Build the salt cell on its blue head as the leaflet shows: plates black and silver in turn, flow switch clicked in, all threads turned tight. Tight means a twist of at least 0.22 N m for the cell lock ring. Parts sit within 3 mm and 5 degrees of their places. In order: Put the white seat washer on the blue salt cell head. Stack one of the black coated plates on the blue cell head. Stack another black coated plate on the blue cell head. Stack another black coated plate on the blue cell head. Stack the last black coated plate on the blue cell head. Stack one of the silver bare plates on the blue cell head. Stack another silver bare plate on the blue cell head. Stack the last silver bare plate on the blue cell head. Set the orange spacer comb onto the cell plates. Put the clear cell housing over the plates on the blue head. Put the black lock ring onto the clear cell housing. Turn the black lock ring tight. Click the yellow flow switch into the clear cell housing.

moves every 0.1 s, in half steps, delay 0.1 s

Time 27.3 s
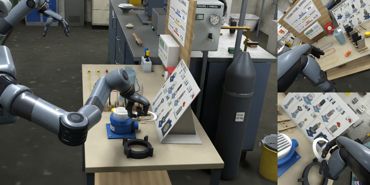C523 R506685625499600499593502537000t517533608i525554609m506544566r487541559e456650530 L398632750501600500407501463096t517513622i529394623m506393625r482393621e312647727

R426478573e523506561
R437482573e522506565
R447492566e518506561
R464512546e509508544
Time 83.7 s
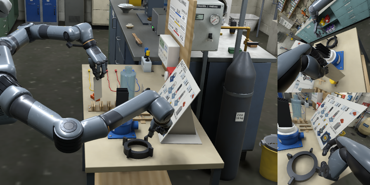C523 R525691601469593521555500584007t517530607i525562609m506544575r487540567e452654525 L461659674511599506433504574000t517462623i524449625m506449624r486457556e366631735

L518480429501554493500
L518484432500550494500e571508473
L519488437500546494500
L518494446500540494500
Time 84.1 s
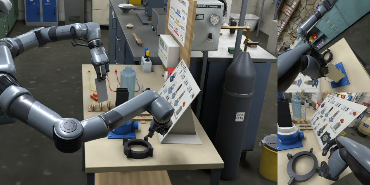C523 R525691601469593521555500584007t517530607i525562609m506544575r487540567e452654525 L466655659517598501466505594000t517462623i524449625m506449624r486457556e382634731

L516500454499532496500
L515500461499520496500
L513502468500508497500
L507502482500502500500
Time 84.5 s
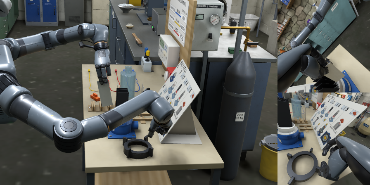C523 R525691601469593521555500584007t517530607i525562609m506544575r487540567e452654525 L470654648520598496490506599000t517462623i524449625m506449624r486458556e393636725

L501500493
hold
hold
L527502505496504499500
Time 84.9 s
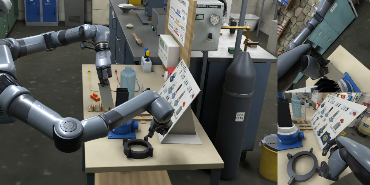C523 R525691601469593521555500584007t517530607i525562609m506544575r487540567e452654525 L471655646520598496491506599000t517462623i524449625m506449624r486457556e395636723

L554504506493506499500
L565504506
L564504508499502499500
L547508505
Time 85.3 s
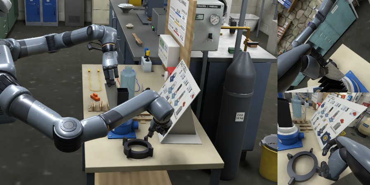C523 R525691601469593521555500584007t517530607i525562609m506544575r487540567e452654525 L480655647520598492494509599000t517462623i524449625m506449624r486457556e400637719

L525510503
L510510502
L503510503e497500503
L500510500e496500504
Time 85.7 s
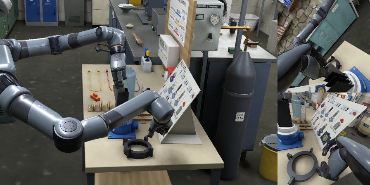C523 R525691601469593521555500584007t517530607i525562609m506544575r487540567e452654525 L487657648521597492494509599000t517462623i524449625m506449624r486457556e404638715

L497508500e496502504
L494504500e496502504
L492502500e494500506
L493500499
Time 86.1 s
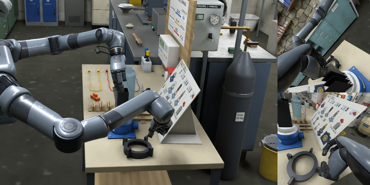C523 R525691601469593521555500584007t517530607i525562609m506544575r487540567e452654525 L486659648521597492494509599000t517462623i524449625m506449624r486457556e403638716

L497500500500500503500
L510502502500500511500
L521504502498500518500
L527506502497500520500
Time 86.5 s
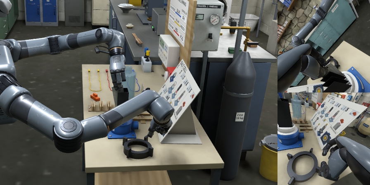C523 R525691601469593521555500584007t517530607i525562609m506544575r487540567e452654525 L486659648518598492494509599000t517462623i524449625m506450624r486457556e404638715

L527504505497500517500
L524502505497500517500
L520502503498500513500
L511502500500500508500
